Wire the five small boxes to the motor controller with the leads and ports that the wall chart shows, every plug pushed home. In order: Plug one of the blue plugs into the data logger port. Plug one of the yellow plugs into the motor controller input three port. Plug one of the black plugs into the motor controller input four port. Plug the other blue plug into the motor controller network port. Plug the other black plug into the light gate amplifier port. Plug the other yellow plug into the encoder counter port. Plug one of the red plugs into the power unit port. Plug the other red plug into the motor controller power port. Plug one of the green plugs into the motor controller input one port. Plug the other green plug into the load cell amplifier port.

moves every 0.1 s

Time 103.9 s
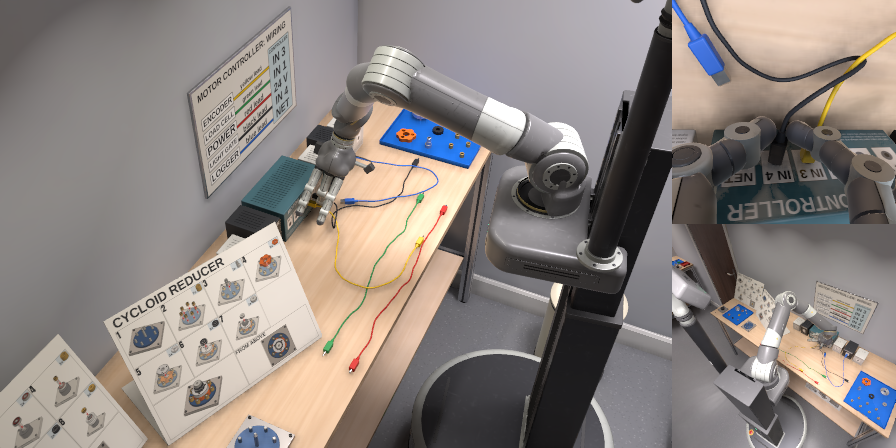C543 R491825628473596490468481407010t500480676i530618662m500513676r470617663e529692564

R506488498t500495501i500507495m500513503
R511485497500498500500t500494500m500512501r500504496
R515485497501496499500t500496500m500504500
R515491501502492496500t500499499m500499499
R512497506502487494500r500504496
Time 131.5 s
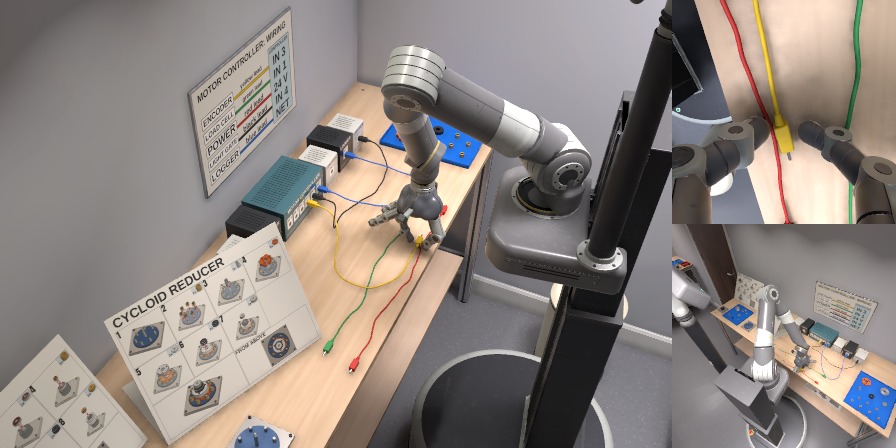C543 R553832594500600500421500561024t500475676i530625657m500522678r470625657e537680542

Rt500504500m500496500
Rm500495500
hold
Rt500505500m500495500
Rm500495500
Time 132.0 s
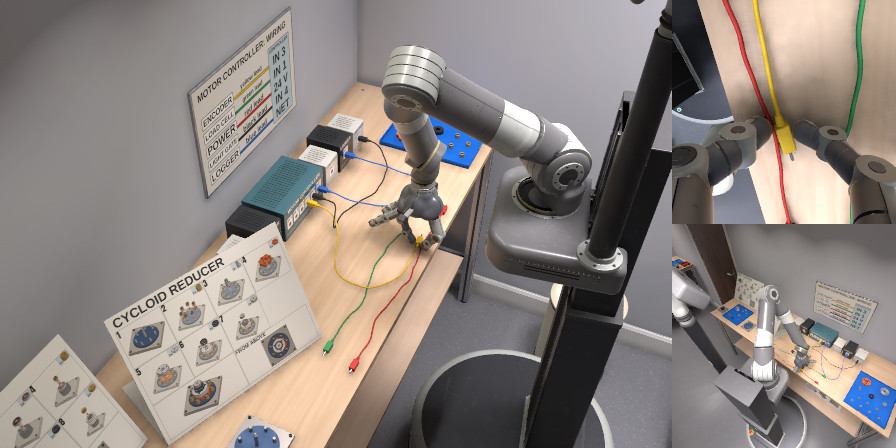C543 R553832593500600499421501561016t500477676i530625657m500517678r470625657e537680542

Rt500505500m500495500
Rt500505500m500495500
Rt500505500m500495500
Rt500504499m500495498
Rt500511496i500497503m500486493r500494505
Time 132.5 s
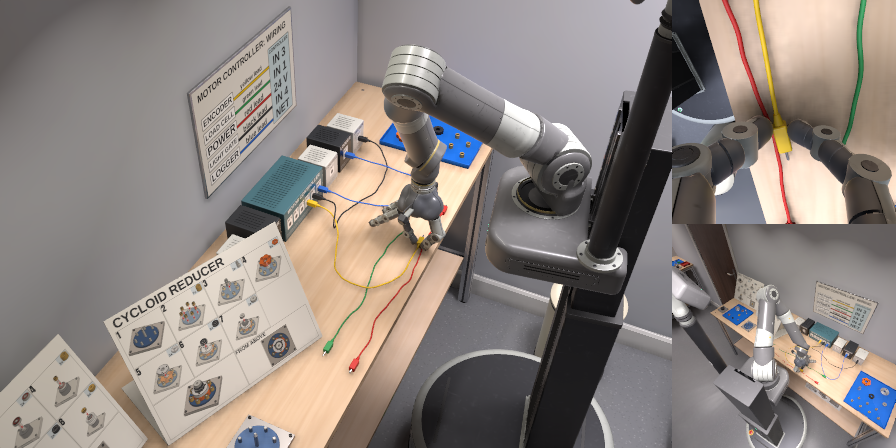C543 R553832593501600499421501561011t500478676i530625657m500512678r470624657e537680542

Rt500517493i500493506m500477488r500493506
Rt500520492i500491508m500473487r500492506
Ri500492506m500474487r500492506
Ri500492506r500492506
Ri500493505r500492505
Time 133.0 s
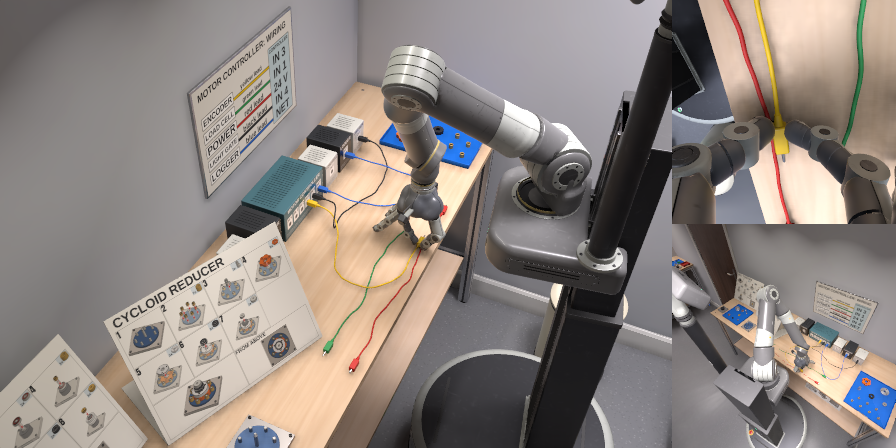C543 R553832593500600499421501561007t500480675i530610669m500510677r470612667e537680542

Rr500492505
Rr500492505
Ri500501499r500492505
Rr500492505
Rr500492504
